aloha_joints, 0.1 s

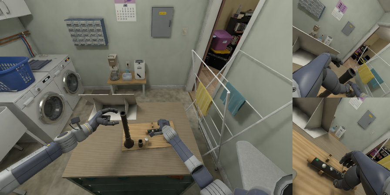R joints 27 20 -50 62 -11 -29 34, 599 -154 75, 25 1 -97, 97 1 25, 53, tips 15 13 125, 21 81 126, 4 81 125, -13 81 122, -28 83 109. L joints 73 62 -112 95 -5 10 142, 527 123 337, 17 -95 -26, -98 -18 0, 63, tips 15 -8 124, 23 -86 126, 6 -85 125, -10 -40 66, -22 -39 60. Torso joints 807. Base. Head -5 42. Camera 117 -6 835, 74 -6 -67, -9 -100 0
[1.276, 1.085, -1.955, 1.664, -0.083, 0.180, 2.476, 0.66, 0.015, -0.008, 0.124, 0.023, -0.086, 0.126, 0.006, -0.085, 0.125, -0.010, -0.040, 0.066, -0.022, -0.039, 0.060, 0.471, 0.353, -0.867, 1.090, -0.187, -0.501, 0.599, 0.55, 0.015, 0.013, 0.125, 0.021, 0.081, 0.126, 0.004, 0.081, 0.125, -0.013, 0.081, 0.122, -0.028, 0.083, 0.109, 0.807, 0.000, 0.000, 0.000, -0.087, 0.732]

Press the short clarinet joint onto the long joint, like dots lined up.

[1.240, 1.052, -1.944, 1.661, -0.083, 0.135, 2.465, 0.56, 0.015, -0.014, 0.124, 0.023, -0.082, 0.126, 0.006, -0.080, 0.125, -0.010, -0.040, 0.066, -0.022, -0.039, 0.060, 0.423, 0.364, -0.838, 1.015, -0.242, -0.456, 0.670, 0.45, 0.015, 0.018, 0.125, 0.021, 0.076, 0.126, 0.004, 0.076, 0.125, -0.013, 0.076, 0.122, -0.028, 0.077, 0.109, 0.807, 0.000, 0.000, 0.000, -0.086, 0.732]
